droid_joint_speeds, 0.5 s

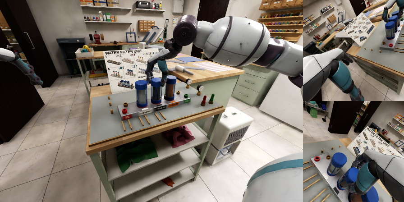R joints 9 96 45 118 85 -71 31, 647 -449 166, 0 0 -100, 100 6 0, 51, tips 21 23 153, 34 94 155, 9 93 154. L joints 114 28 -43 95 75 -94 7, 796 49 226, 0 -1 -100, -65 76 -1, 119, tips 21 14 152, 30 -130 154, 6 -130 154. Torso joints 279. Camera 245 -59 390, 64 -56 -52, -66 -75 0

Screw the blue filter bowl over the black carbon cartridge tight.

[0.02, 0.12, -0.05, 0.11, -0.31, -0.25, 0.86, 0.70, 0.002, 0.000, -0.002, 0.000, 0.000, 0.000, 0.000, 0.000, 0.000, 0.00, 0.00, 0.00, 0.00, 0.00, 0.00, 0.00, 0.00, 0.000, 0.000, 0.000, 0.000, 0.000, 0.000, 0.000, 0.000, 0.000, 0.000]
